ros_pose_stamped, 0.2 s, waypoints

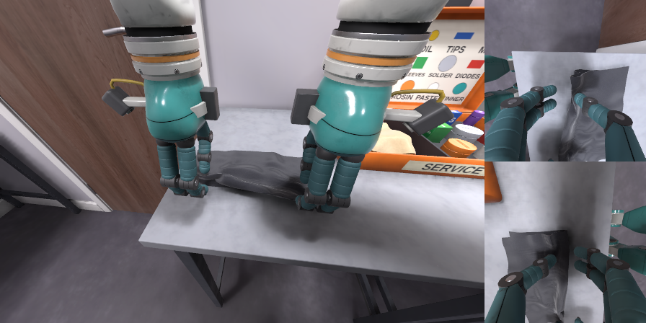R 352 -63 45, 1 0 -100, -100 1 -1, 26, tips 0 -22 146, 12 21 147, -12 21 147. L 355 102 41, 0 -1 -100, 100 -1 0, 26, tips 0 22 146, 12 -21 147, -12 -21 147. Base. Head 8 42. Camera 191 11 228, 74 10 -67, 14 -99 0
right_pose: {position: {x: 0.3523, y: -0.0634, z: 0.0449}, orientation: {x: -0.705, y: 0.709, z: -0.003, w: 0.004}}
right_gripper: {position: 0.0260}
right_thumb: {thumb_x: 0.0000, thumb_y: -0.0222, thumb_z: 0.1458}
right_index: {index_x: 0.0115, index_y: 0.0210, index_z: 0.1469}
right_middle: {middle_x: -0.0115, middle_y: 0.0209, middle_z: 0.1469}
left_pose: {position: {x: 0.3546, y: 0.1021, z: 0.0414}, orientation: {x: 0.710, y: 0.704, z: -0.002, w: 0.003}}
left_gripper: {position: 0.0261}
left_thumb: {thumb_x: 0.0000, thumb_y: 0.0224, thumb_z: 0.1458}
left_index: {index_x: 0.0115, index_y: -0.0208, index_z: 0.1467}
left_middle: {middle_x: -0.0115, middle_y: -0.0207, middle_z: 0.1466}
base: {forward: 0.0000, left: 0.0000, turn_left: 0.000}
head: {pan: 0.138, tilt: 0.734}

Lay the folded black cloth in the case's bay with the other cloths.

right_pose: {position: {x: 0.3427, y: -0.0597, z: 0.0609}, orientation: {x: -0.705, y: 0.709, z: -0.003, w: 0.003}}
right_gripper: {position: 0.0264}
right_thumb: {thumb_x: 0.0000, thumb_y: -0.0221, thumb_z: 0.1458}
right_index: {index_x: 0.0115, index_y: 0.0209, index_z: 0.1470}
right_middle: {middle_x: -0.0115, middle_y: 0.0212, middle_z: 0.1469}
left_pose: {position: {x: 0.3450, y: 0.1058, z: 0.0574}, orientation: {x: 0.710, y: 0.704, z: -0.002, w: 0.003}}
left_gripper: {position: 0.0260}
left_index: {index_x: 0.0115, index_y: -0.0210, index_z: 0.1469}
left_middle: {middle_x: -0.0115, middle_y: -0.0208, middle_z: 0.1464}
base: {forward: 0.0000, left: -0.0001, turn_left: 0.000}
